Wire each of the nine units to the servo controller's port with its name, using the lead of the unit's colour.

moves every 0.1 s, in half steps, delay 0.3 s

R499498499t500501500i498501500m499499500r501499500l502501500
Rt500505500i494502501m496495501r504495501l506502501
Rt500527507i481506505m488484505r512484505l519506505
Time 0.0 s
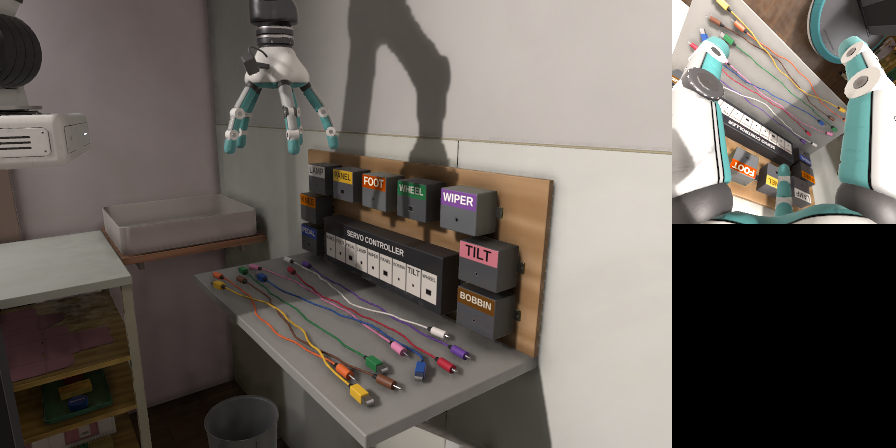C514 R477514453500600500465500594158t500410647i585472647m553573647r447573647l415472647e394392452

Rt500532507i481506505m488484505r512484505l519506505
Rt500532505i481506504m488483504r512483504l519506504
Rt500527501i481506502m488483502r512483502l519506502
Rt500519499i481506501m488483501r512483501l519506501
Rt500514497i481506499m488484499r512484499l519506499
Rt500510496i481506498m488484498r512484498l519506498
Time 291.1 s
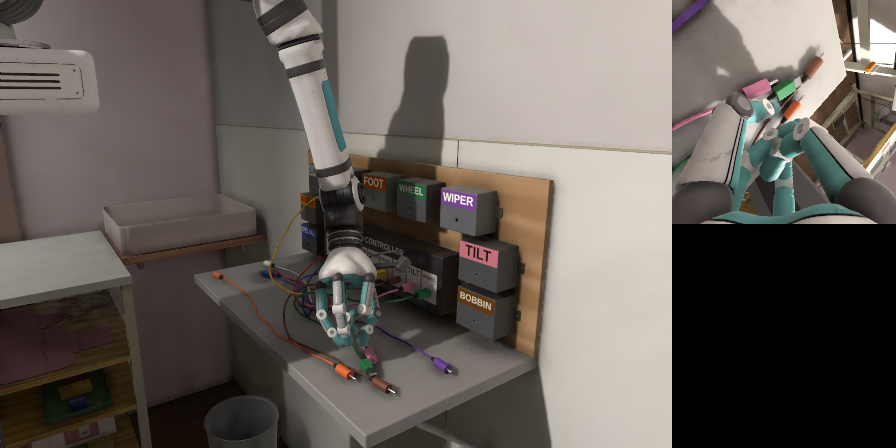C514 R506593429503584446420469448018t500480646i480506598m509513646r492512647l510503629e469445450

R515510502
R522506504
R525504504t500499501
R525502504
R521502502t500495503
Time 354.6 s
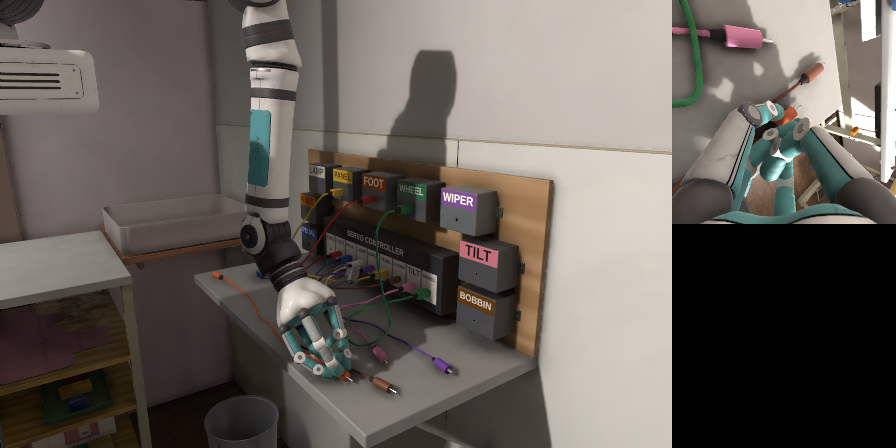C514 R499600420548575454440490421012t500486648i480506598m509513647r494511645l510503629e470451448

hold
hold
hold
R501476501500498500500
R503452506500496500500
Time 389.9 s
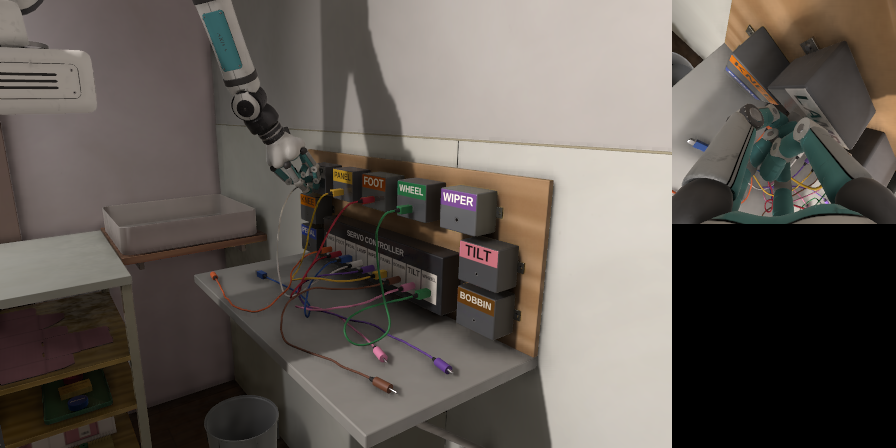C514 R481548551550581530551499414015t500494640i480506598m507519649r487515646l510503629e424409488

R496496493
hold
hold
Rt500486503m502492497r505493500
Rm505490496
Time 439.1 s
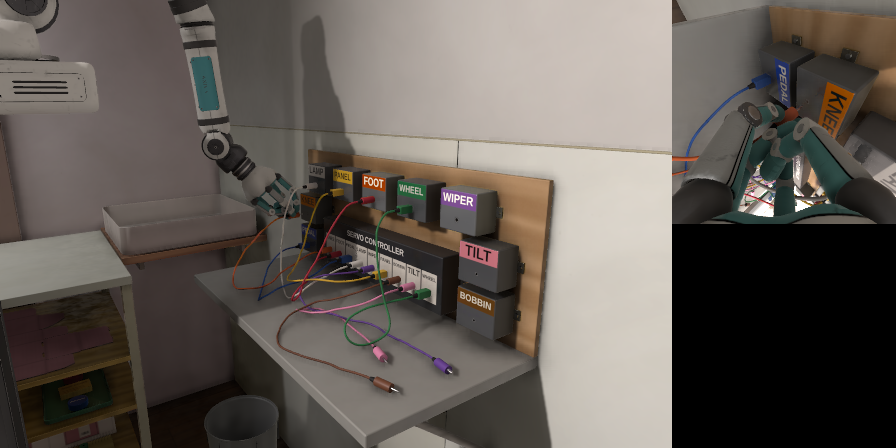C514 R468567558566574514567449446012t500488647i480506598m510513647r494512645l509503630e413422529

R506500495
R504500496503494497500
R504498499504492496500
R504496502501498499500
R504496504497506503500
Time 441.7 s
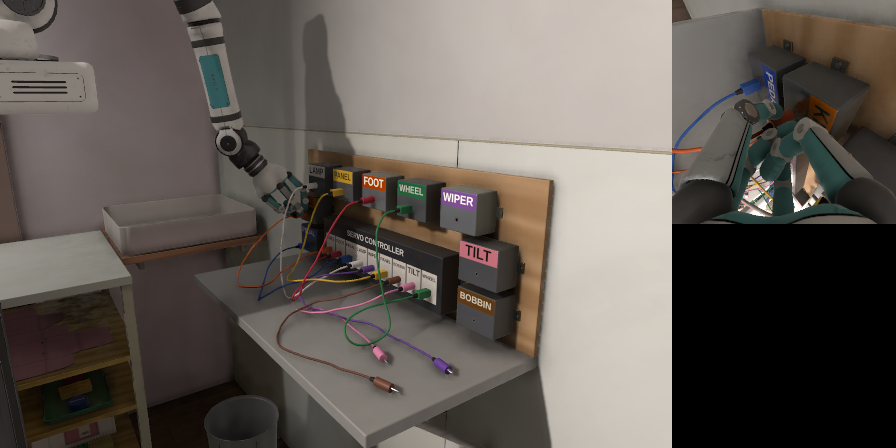C514 R474567561564576513570451448017t500481648i480506598m508512645r490512645l509503630e415423527

Rt500503498m508505503
Rm508505503
Rm508505503
hold
Rt500499501
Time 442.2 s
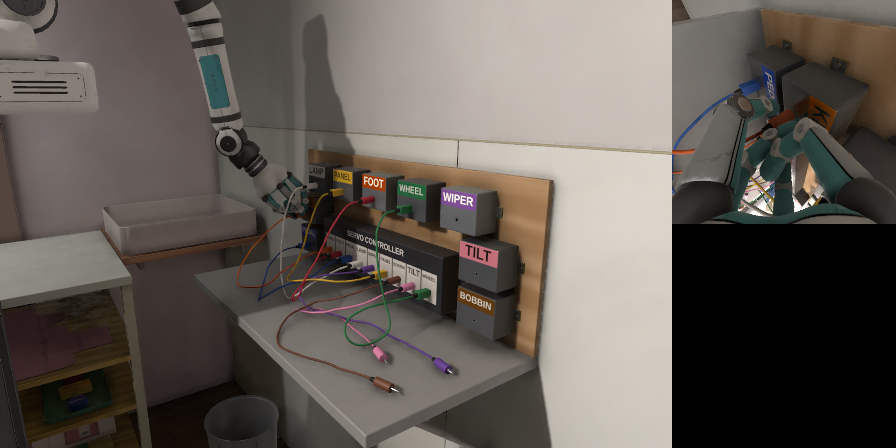C514 R474567561564576513569450448022t500479647i480506598m509513645r487516645l509503630e415423527

hold
R503498500503502500500t500498501
R501500499508512500500t500499501
R499502496514522501500
R499504493518528502500m505507503
R498506491520530504500m503508503
R496506490518530502500m500508502
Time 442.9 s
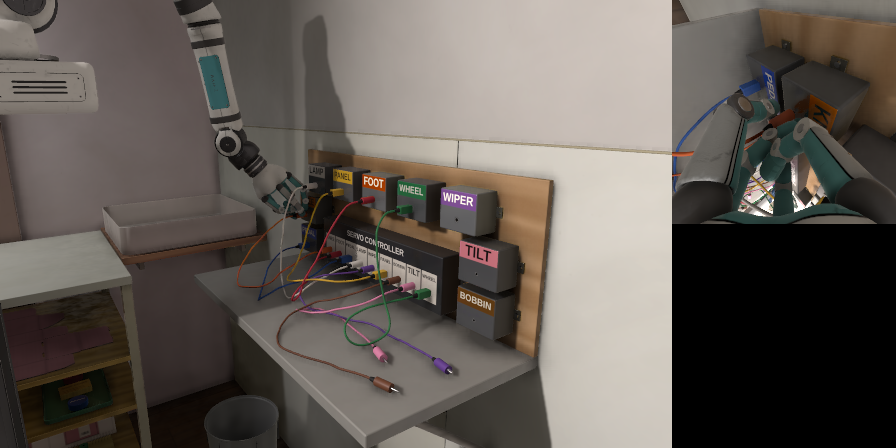C514 R474568561565575512566453442024t500478648i480506598m512513645r487516645l509503630e415424528

R495504491515526502500t500501499m497503500
R495502494510516502500m497497498
Rt500501499m498495498
Rt500503499r500500501
Rt500504499r501500501
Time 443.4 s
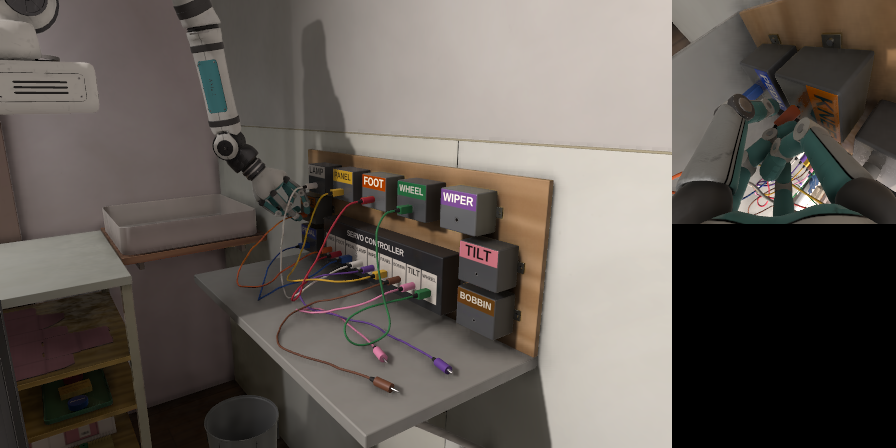C514 R473569560566575508550464421030t500478648i480506598m514522649r487516645l509503630e414425529

Rt500504501m498497500r503498500
Rt500510496m498497500r505494497
Rt500513493m498497500r505494496
Rt500514491m498497500r505494496
Rt500514490m498497500r504494496
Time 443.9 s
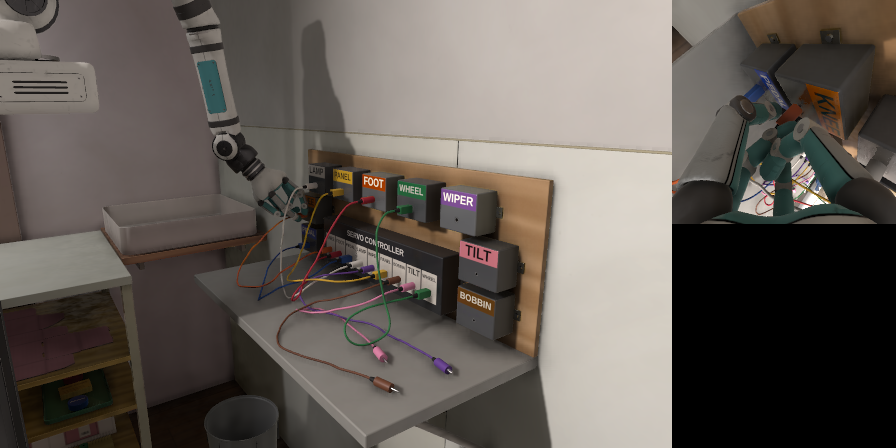C514 R473570560566575507548465420023t500483647i480506598m512517647r488516646l509503630e414425529

Rt500514490
Rt500514490m499496500l499500503
Rt500512493m500495500l498499503
Rm501494500l497499504
Rm502493499r505492495l495499504
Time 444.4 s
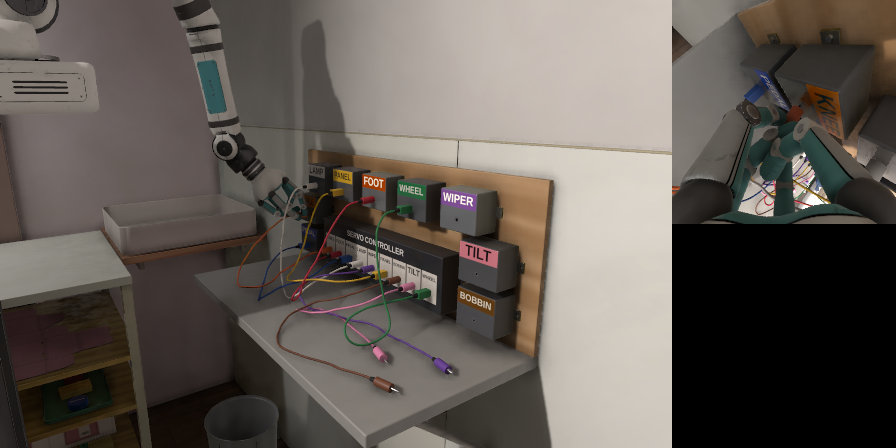C514 R473570560566575507548465420014t500491643i480506598m510516648r491514644l510503628e414425529

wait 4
R502498496
hold
R502498496l500501500
hold
hold
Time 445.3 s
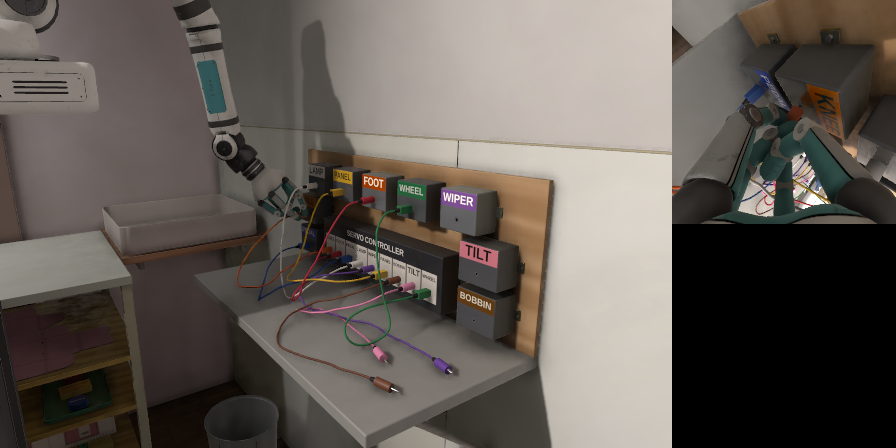C514 R473570560566575507548465420014t500492644i480506598m511516650r491514645l509503630e414425529

R500498500l499501500
R500496503l498501501
R503496506l497500501
R505496509l497499502
R509496510l497498503
R512496510t500510493l497497504
R515496511
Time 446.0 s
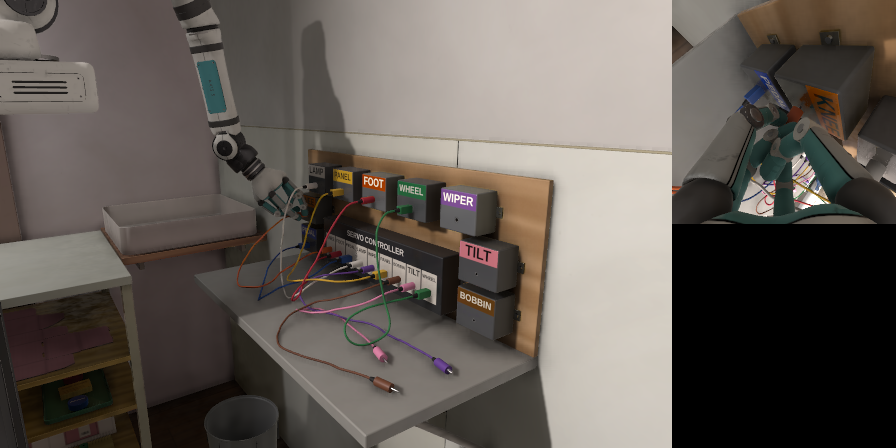C514 R473570560565575507548465420014t500492643i480506598m510517650r490515645l509504629e414425530

R516496512
hold
hold
hold
Rl501502499
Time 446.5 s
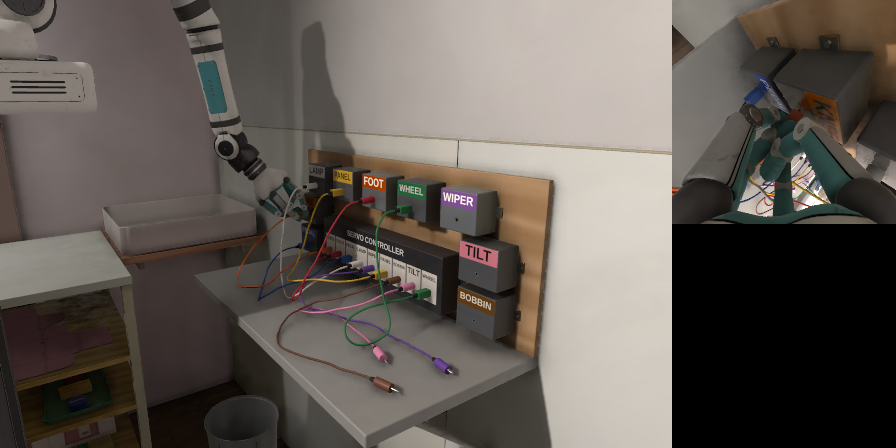C514 R473570561565576506548465420015t500494642i480506598m507518650r487515645l508502630e414426530

Rt500510494m500491497r506494500l502503498
Rt500520486m493483491r509491497l502504498
Rr509491496
Rm496482491l500500501
Rt500517488m498480492l499498501
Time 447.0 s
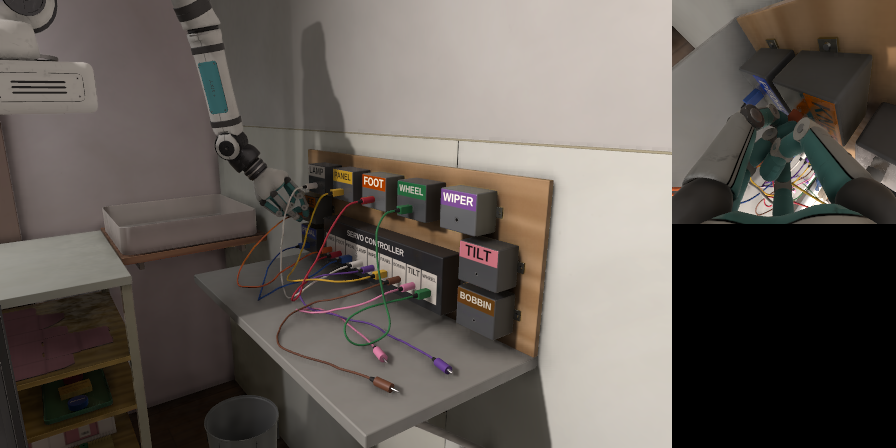C514 R474570561565576507548465420014t500495642i480506598m506519649r487515648l510504629e414426530

hold
R511494503501500499500t500516488m499480492r509490494
hold
hold
hold
R515494505
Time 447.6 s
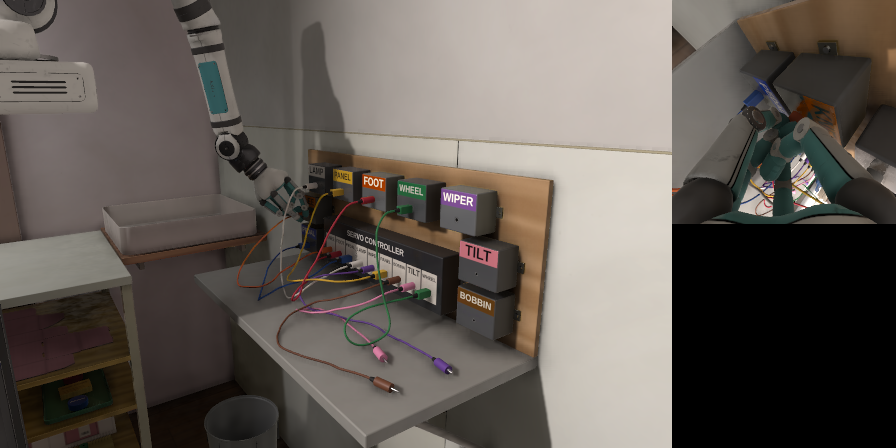C514 R474570562565576507548466419014t500497641i480506598m505520649r487516648l509504629e414426530

R521492508
R524492511
R526492514
hold
hold
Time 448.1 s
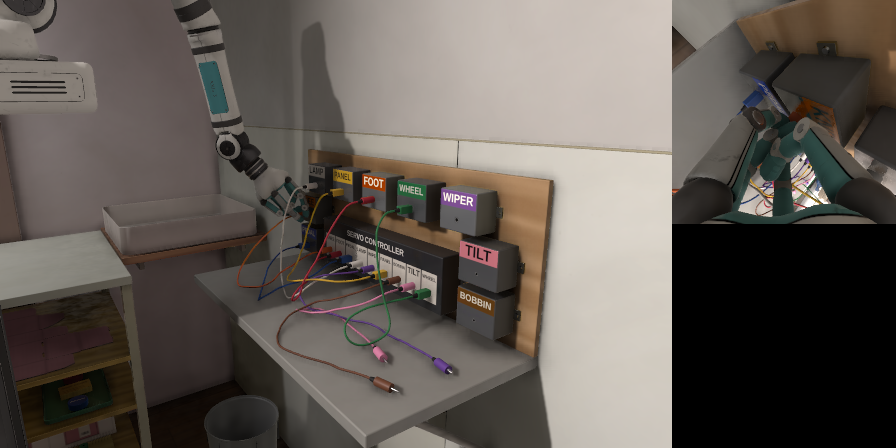C514 R474570562565576506548466419014t500497641i480506598m504520649r486515648l510504629e415426530

hold
R514492503
R507492499
R502494496
R498494491
R496494490
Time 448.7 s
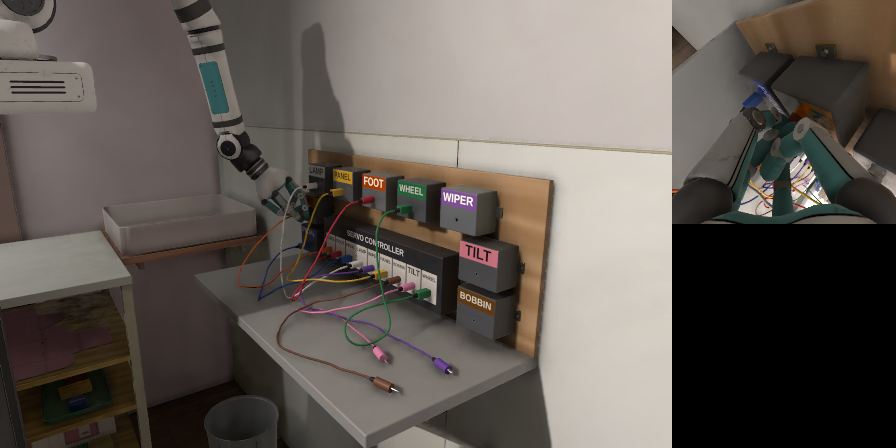C514 R474570562565576506548466419014t500497641i480506598m503520649r486515648l510504629e415427530

R496494490
hold
hold
Rt500491501m516499500r501504498
Rt500486503m516499500r499508499
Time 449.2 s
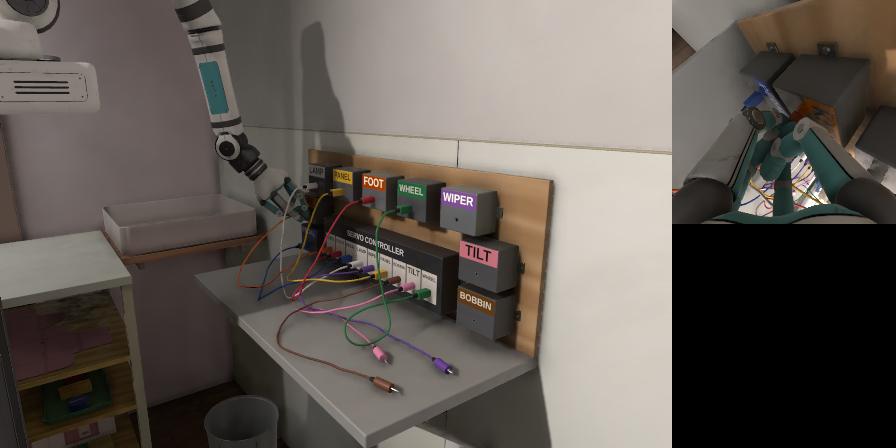C514 R474570562565575507548466419014t500497642i480506598m505520650r487515648l509504629e414426530

Rt500486503m516499499r499509499
Rt500486502m513500498r499504499
Rt500497499m507500498r500497500
Rt500504497m499499497r501495500
Rt500505499m491497497r501495500
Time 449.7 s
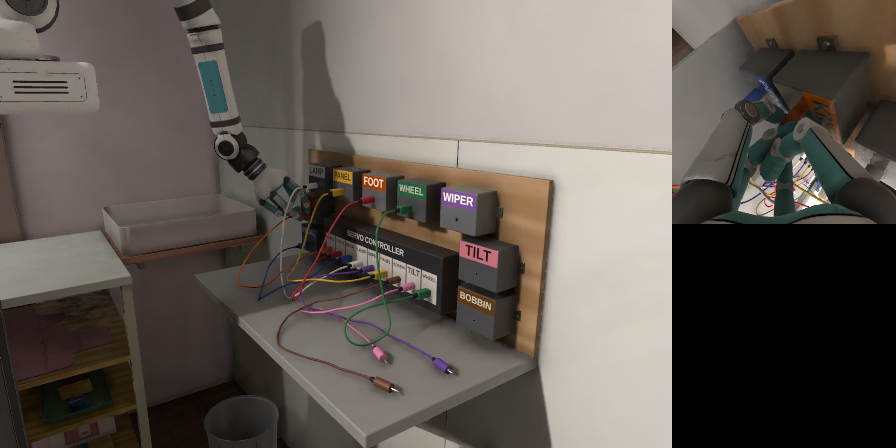C514 R473569561566575507548466419029t500483644i480506598m518518649r487522647l509503629e414425530

Rt500503501m485496497
Rm489498499
Rm496499501
Rt500500501m499499502r501499500
Rm501499503
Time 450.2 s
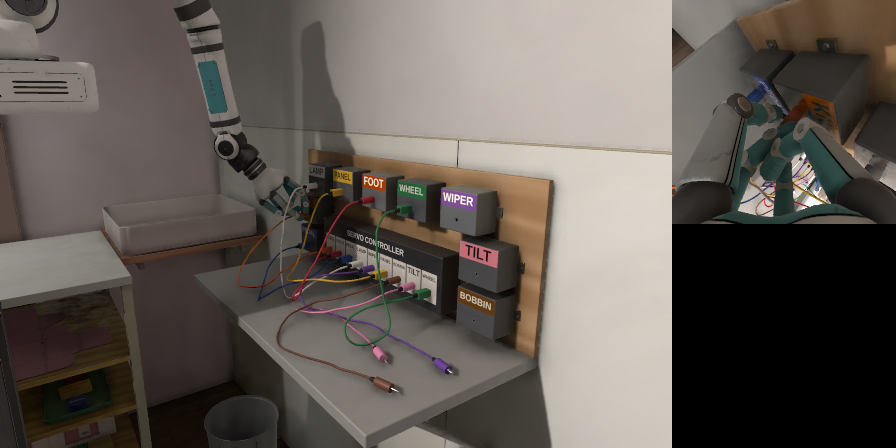C514 R474569561566575507548465419023t500484643i480506598m513516645r488517647l509503630e414426530

R499498496m503500503
R499488490m504501502
R499474484m505502500
R487460480501504499500m502502498
R467450476501508499500t500499501m499501498
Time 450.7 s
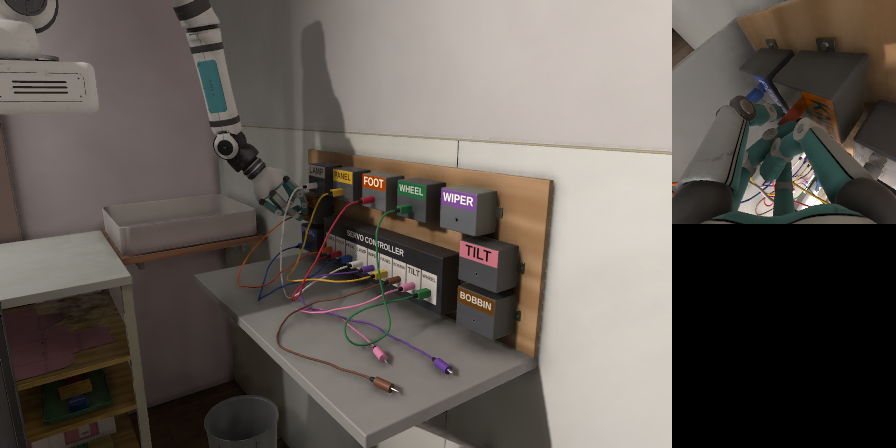C514 R473568561566575507548465420022t500484645i480506598m512516649r488516647l509503630e414424529

R441460465503514497500t500498501m498500499
R421474453503518497500
R413488444503520497500
R415494437503522497500
R431500425504522496500m499500500
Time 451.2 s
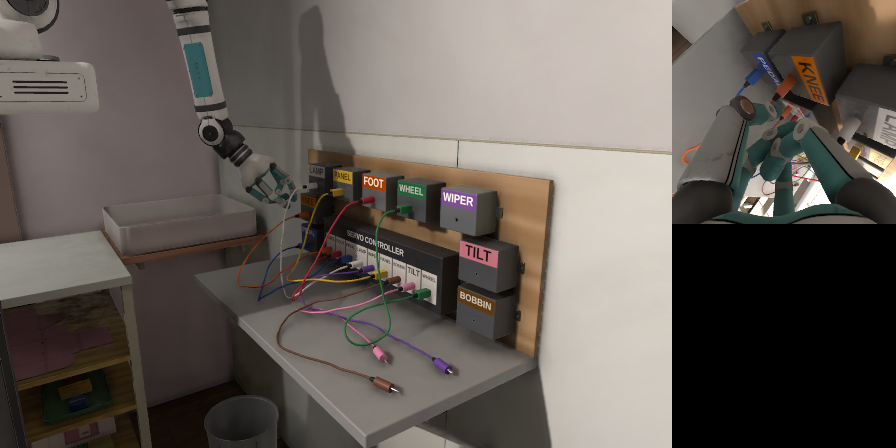C514 R462559553567574502540466415023t500482646i480506598m513517647r488516647l509503630e406414529

R452504409504522496500
R482508397504522499500
R509510394504522499500
R526510395503522497500
R534510398503522497500
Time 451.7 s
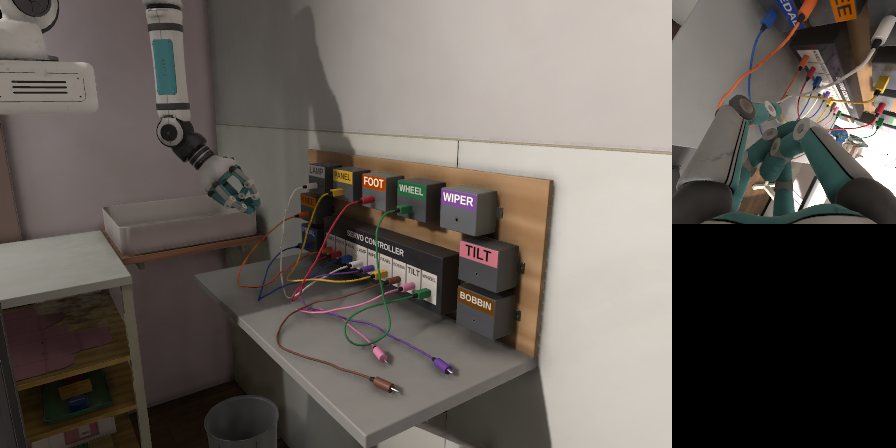C514 R446559534569572493523469408023t500482646i480506598m512517647r488516647l509503630e399412531

R543510401504522496500
R547510403504522496500
R551510405504522496500
R555510406503522497500
R557510408503522497500
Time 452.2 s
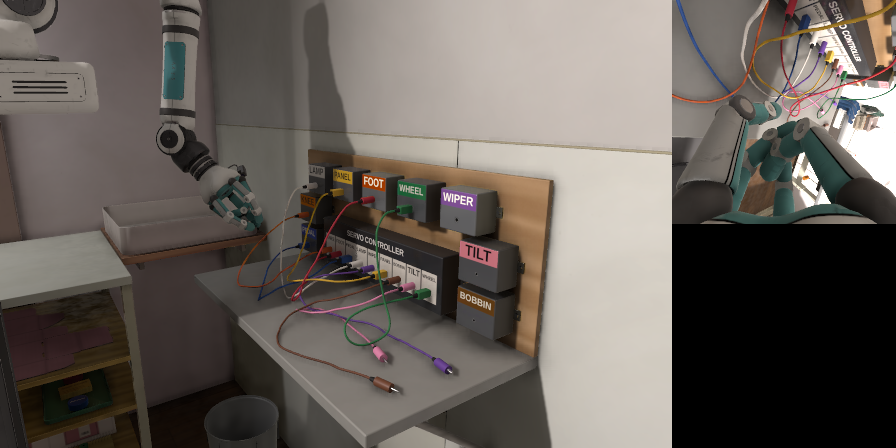C514 R456562504568571481501473404023t500482646i480506598m512517647r488516647l509503630e418416522

R559510411504522496500
R561510412504522496500
R561510412504522496500
R562510414504522496500
R562510414503520497500
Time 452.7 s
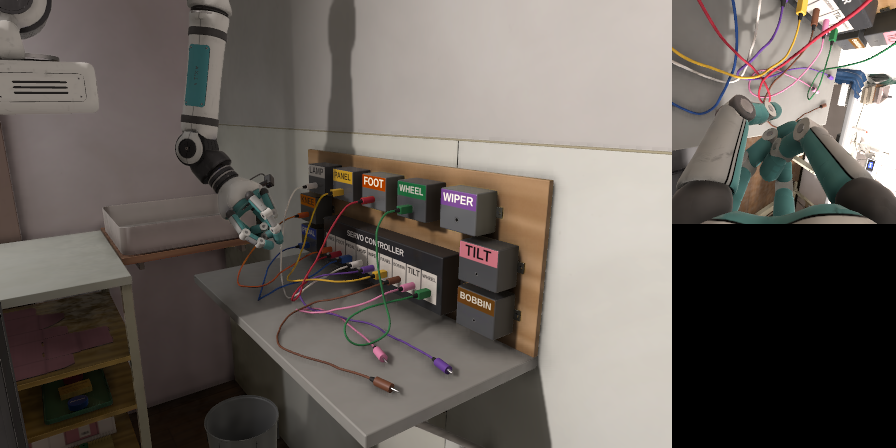C514 R471566480564570470481477405023t500482646i480506598m512517647r488516647l509503630e437420502

R565512414503520497500
R567516417504522496500
R567518420504522496500
R569518424503522497500
R570522425503522497500
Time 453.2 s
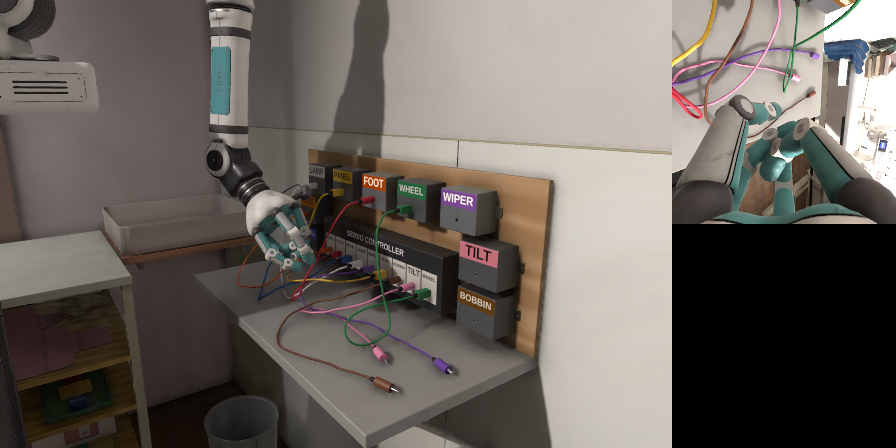C514 R487569458560570461463480409023t500482646i480506598m512517647r488516647l509503630e446423484

R573526428504522496500
R575530434504520496500
R578534443504520496500
R574538457503520497500
R568540470503518497500
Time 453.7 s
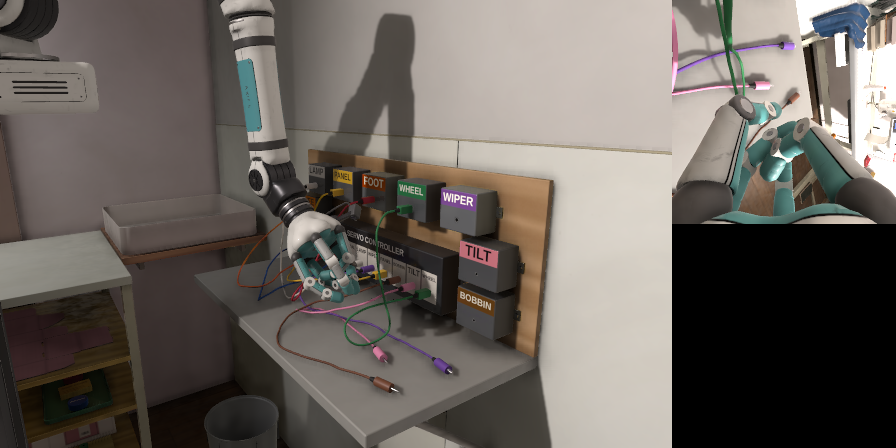C514 R506576437553570451445485418023t500482646i480506598m512517647r488516647l509503630e452431468

R559540484503514497500
R548538497503512497500
R537532504503508497500
R527524508
R515516508
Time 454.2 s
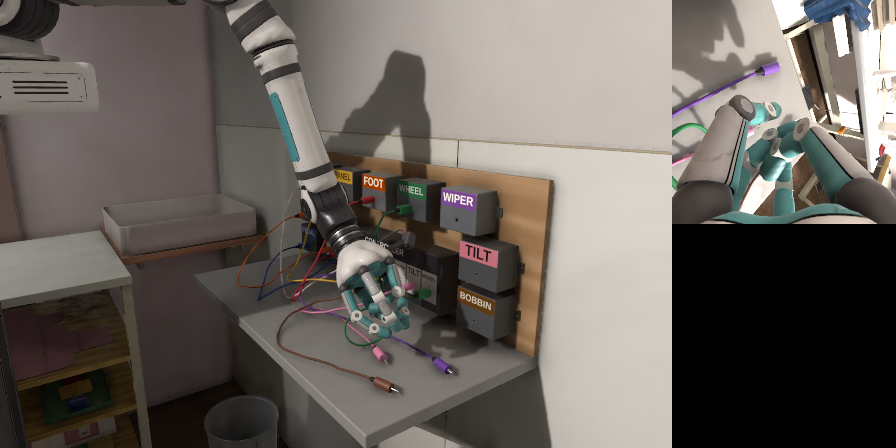C514 R526588428545570445431489429023t500482646i480506598m512517647r488516647l509503630e455451462

R508510506
R504502504
hold
hold
hold
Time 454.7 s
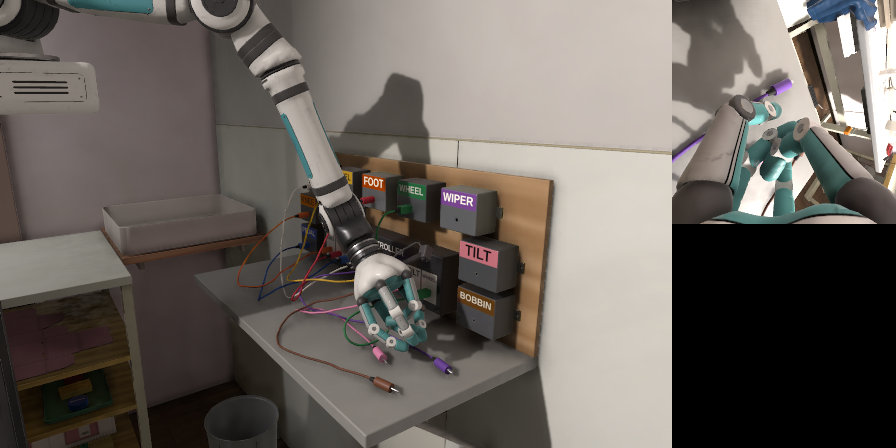C514 R531593429545570445430490430023t500482646i480506598m512517647r488516647l509503630e455458463

hold
R497498500
R496498501
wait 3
Rt500498500m498496500r504495500
hold
Rr503496500
hold
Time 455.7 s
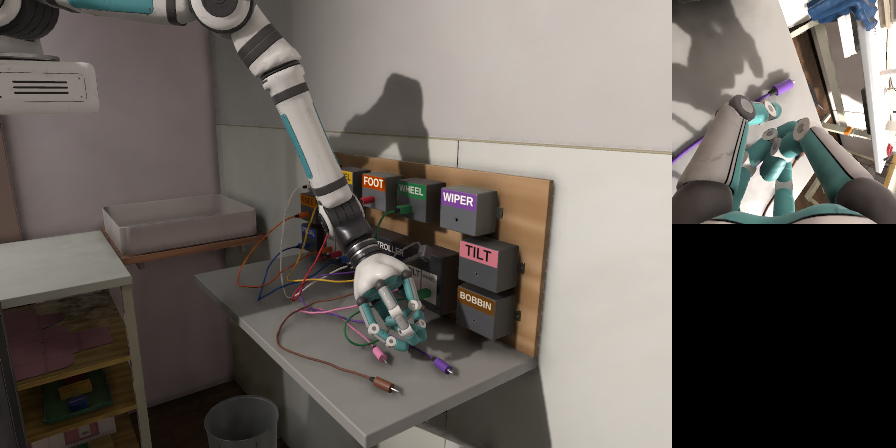C514 R531593430545570445430490429023t500482646i480506598m512517647r488516647l509503630e455458463

hold
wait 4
R510500493499498501500
R523504487499496501500
R533510483500494500500
R533516483500494500500
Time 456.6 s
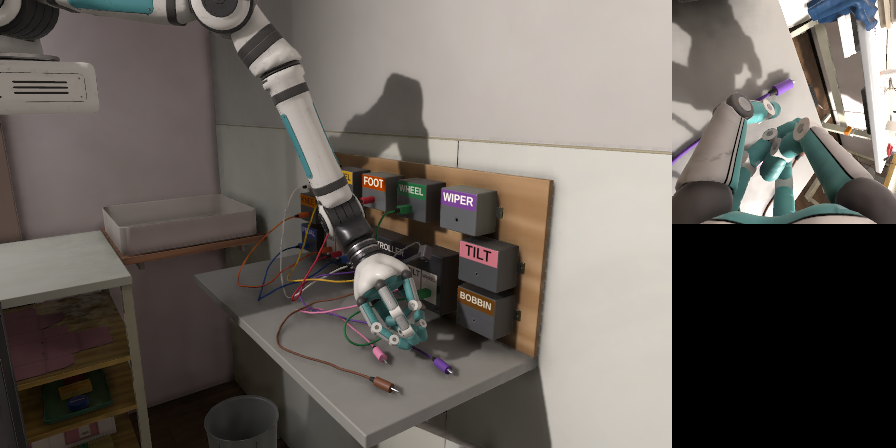C514 R531593430545570445430490429018t500480646i480506598m510513647r492512647l509503630e455459463

R526520484499494501500
R517522489
R509518495
R503512497
R499506499
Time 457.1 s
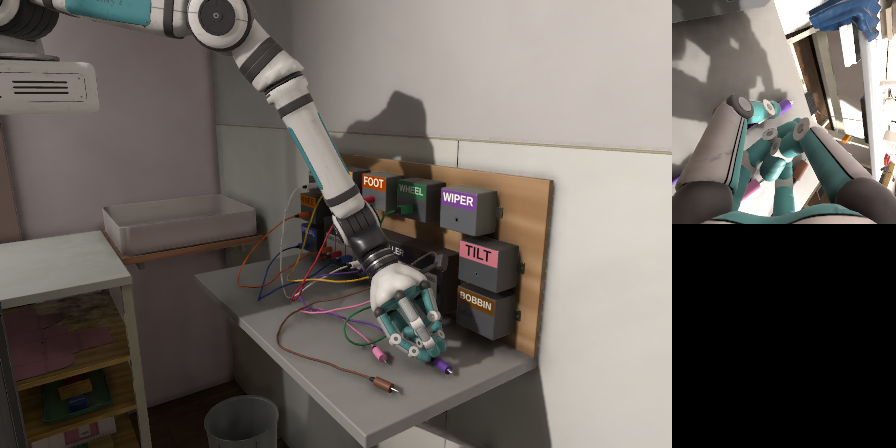C514 R538596426546570446433488426018t500480646i480506598m510513647r492512647l509503630e454466460

hold
R497498500500498500500
Rr497500500
Rr496500500
Rt500504501r497500500
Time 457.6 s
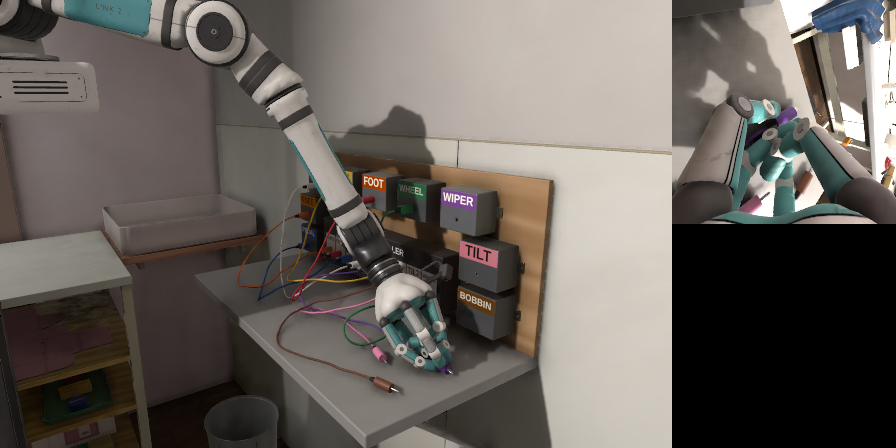C514 R540600425547570446434488426017t500480646i480506598m510513647r493511646l509503630e454471459

Rt500505500r502496499
Rt500506500r505493495
Rt500507499
Rt500506500
Rt500507499r502495497
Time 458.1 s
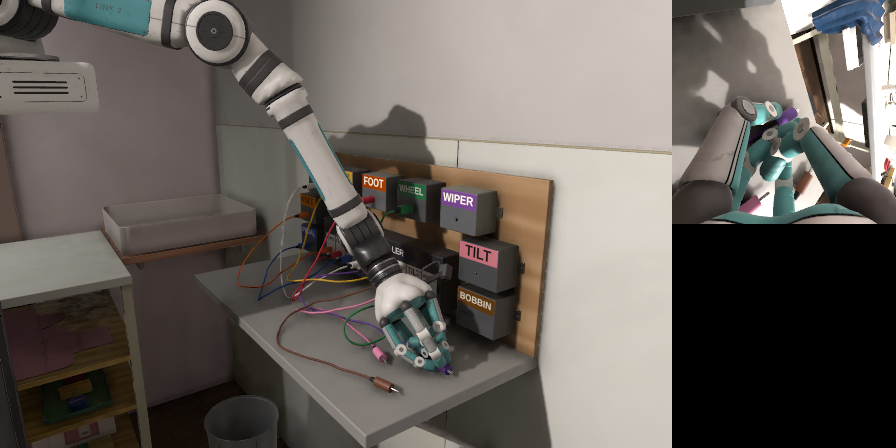C514 R540600425547570447434488426014t500483647i480506598m510513647r493510646l509503630e454471459

Rt500509497
hold
hold
Rr502493496
hold
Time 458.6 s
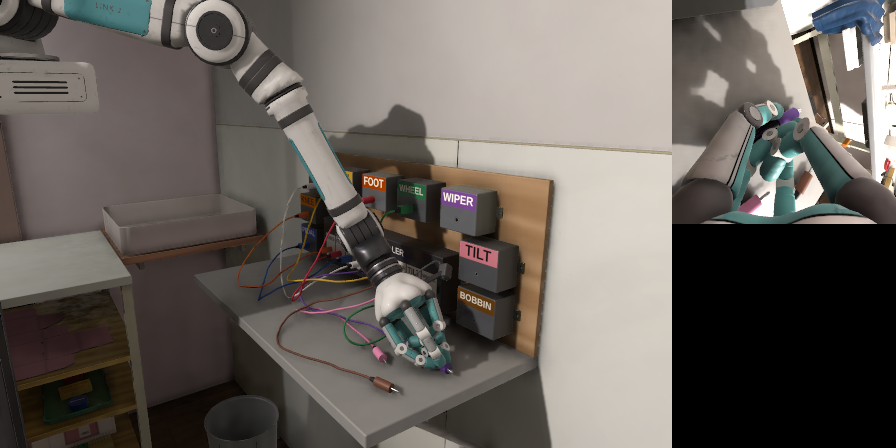C514 R540600425547570447434488425012t500486649i480506598m510513647r495511645l509503630e454471459

hold
R497498500
R497494500
R499490499
R500488500
R500490500
hold
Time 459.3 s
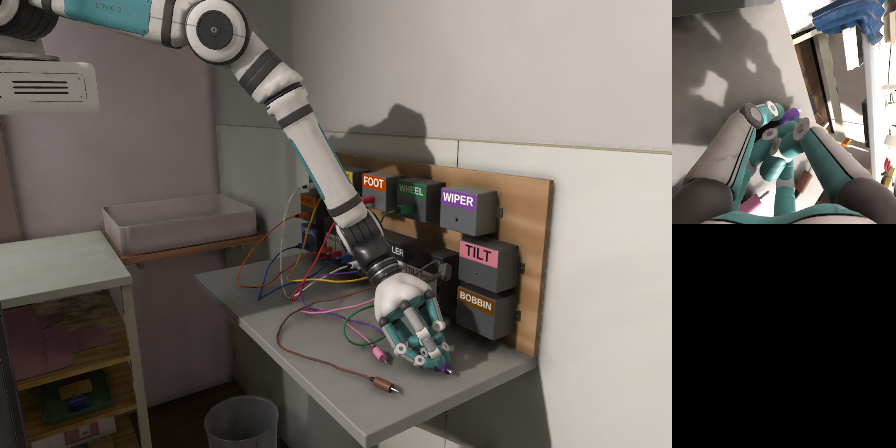C514 R540599425547570447434488426012t500486649i480506598m510513647r495511645l509503630e454470459

hold
hold
R496478501500496500500
R496458501499490499500
R496450498499480499500
R494452497499470501500
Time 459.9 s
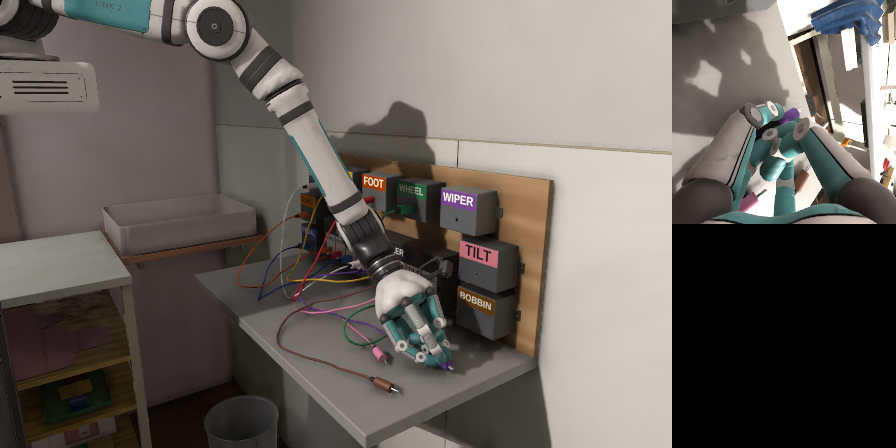C514 R540598425547570447434488426012t500486649i480506598m510513647r495511645l509503630e454469459

R496452498497464503500
R496454501497464503500
R494456503499464501500
R494454503499464501500
R493454501497462503500
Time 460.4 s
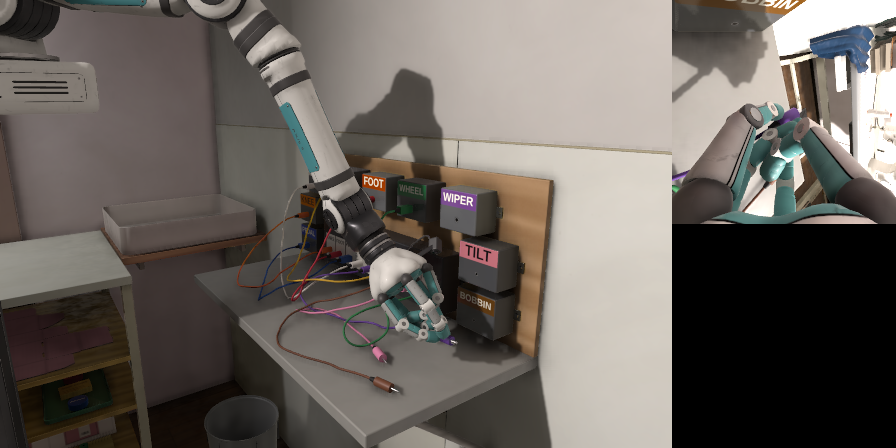C514 R540586425557570457452486414012t500486649i480506598m510513647r495511645l509503630e455453455

R494454503497462503500
R493456504499464501500
R494456505499464501500
R493454507497462503500
R491454508497462503500
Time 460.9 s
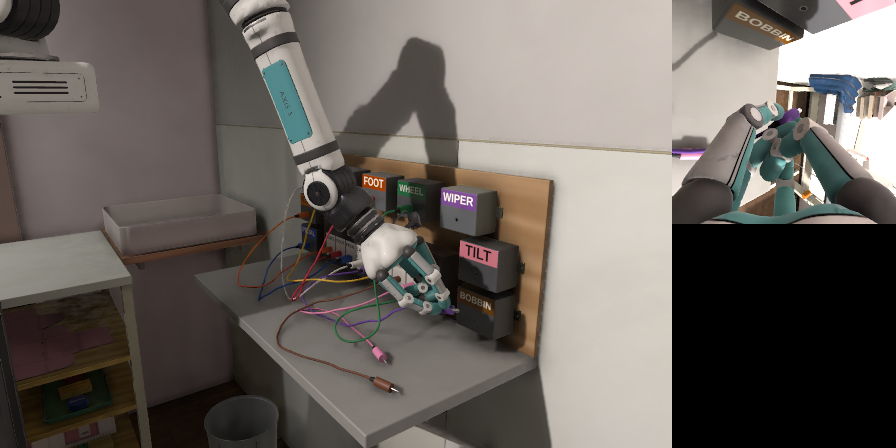C514 R539575426567570477484483403012t500486649i480506598m510513647r495511645l509503630e453439448

R491456511499464501500
R490458512499464501500
R488458516499462501500
R486460518499462501500
R486462521497462503500
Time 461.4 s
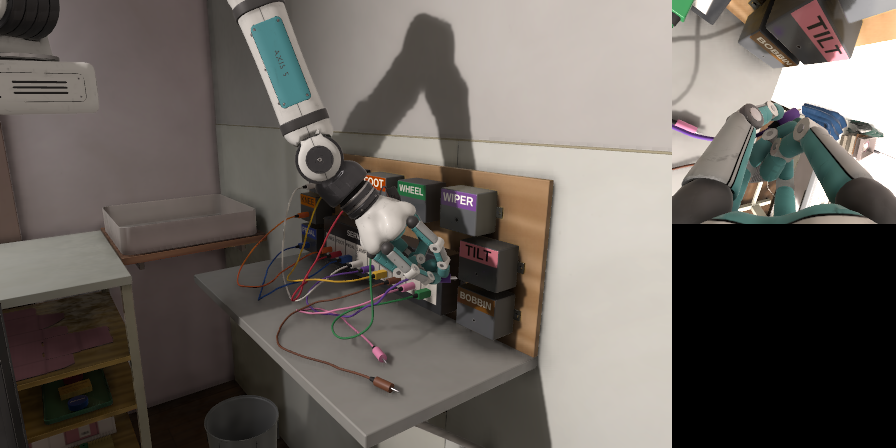C514 R538563429570571498517481403012t500486649i480506598m510513647r495511645l509503630e448428441

R491462522497462503500
R495464527499464501500
R499466528499464501500
R506470530499462501500
R514476530497462503500
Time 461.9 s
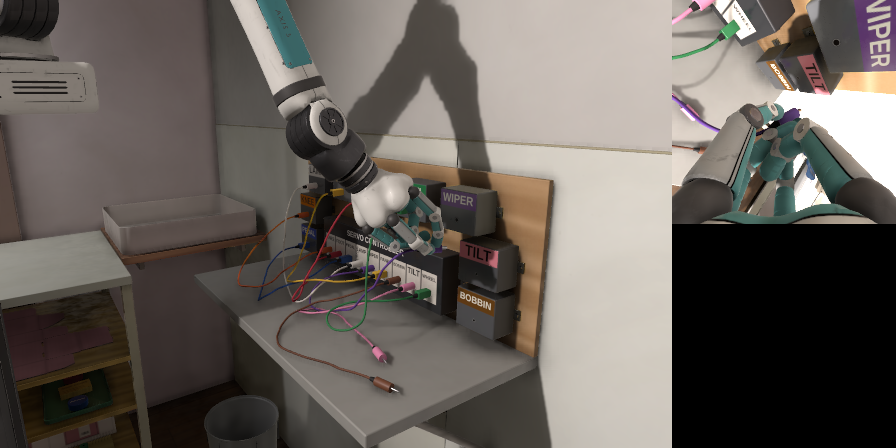C514 R535552435565573522552480417012t500486649i480506598m510513647r495511645l509503630e444419437

R521484529497466503500
R524490527499470501500
R520496519500480500500
R515498513
R505498509
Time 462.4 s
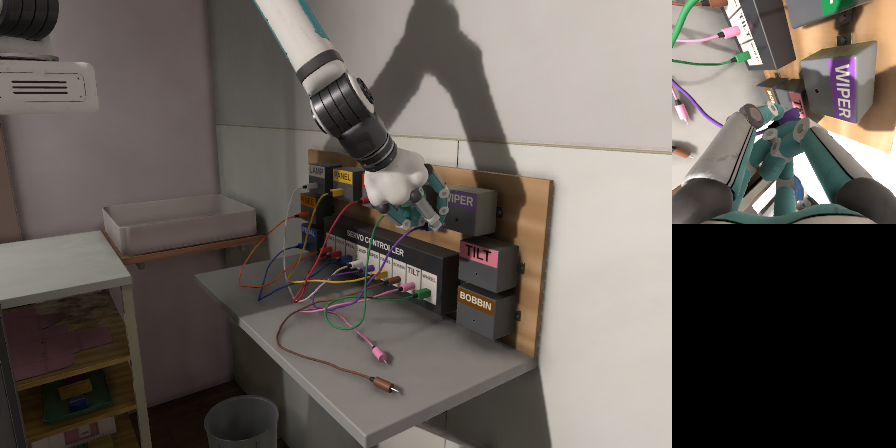C514 R539546443553575540576479438012t500486649i480506598m510513647r495511645l509503630e445421437

hold
hold
hold
R504494507496496504500
R509492510492492510500
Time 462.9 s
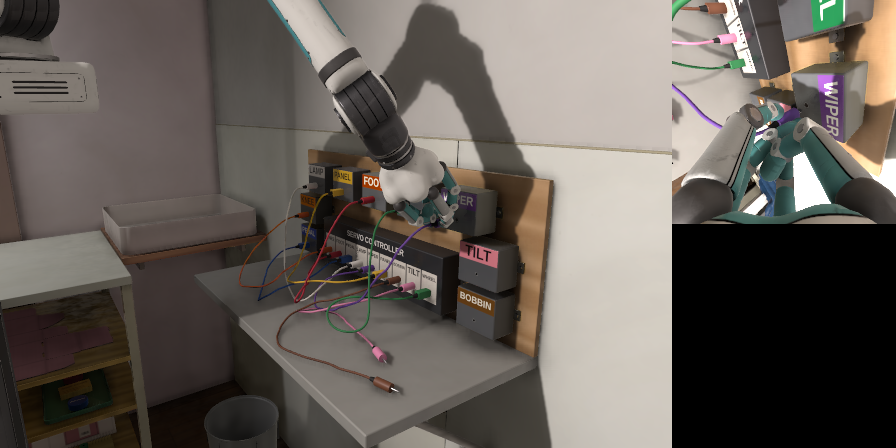C514 R542546446550575543580480443012t500486649i480506598m510513647r495511645l509503630e446423437

R510494508
R506500503
R504502502
hold
R500500503502496496500
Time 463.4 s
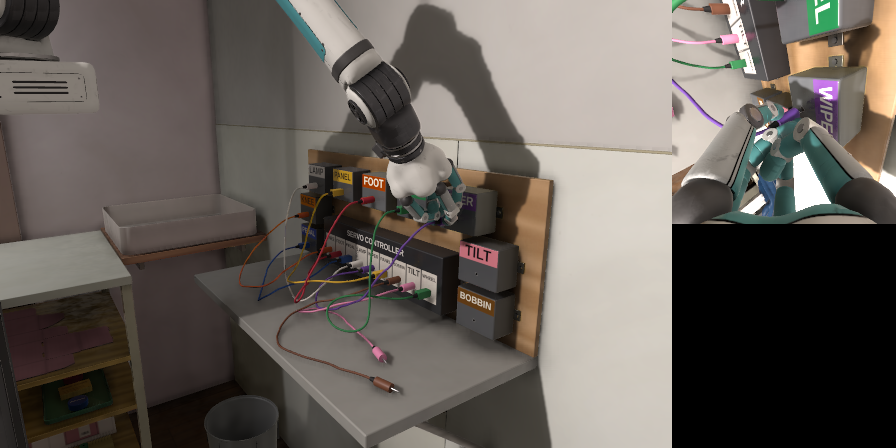C514 R544546447545578543582481446012t500486649i480506598m510513647r495511645l509503630e447424439

R500498503505492493500
R503496503501498499500
R505494506496506504500
R504494507496506504500
hold
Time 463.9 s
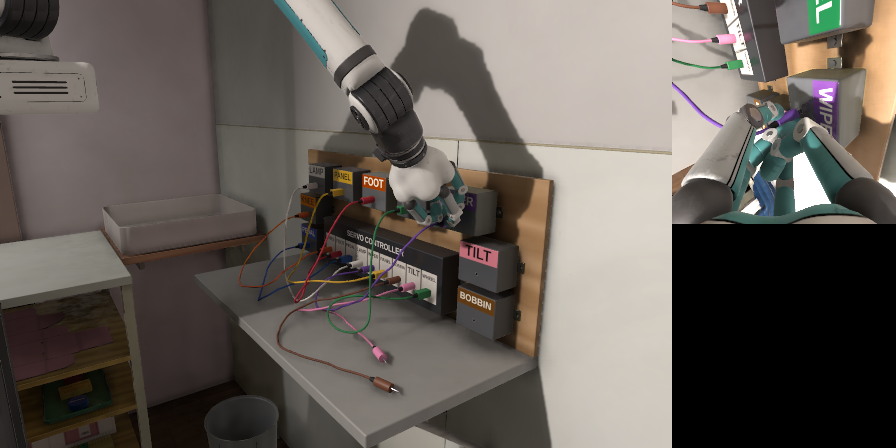C514 R545547447546576545584480449012t500486649i480506598m510513647r495511644l509503630e447426438

hold
hold
R507498505r503495497
R508498506
R510496508
